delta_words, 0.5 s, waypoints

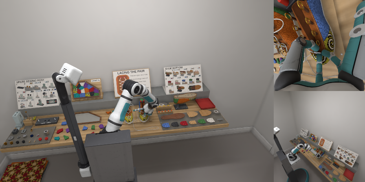R 26 1124 1396, -34 82 46, 25 55 -79, 13, tips 0 -14 133, 112 -36 129, 9 12 133, -9 12 133, -113 -37 129. Base. Camera 1203, -3 53 85, 100 5 0

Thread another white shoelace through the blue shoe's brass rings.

R close 13t500509500i500500500m495494500r505493500l500500500 B500500500
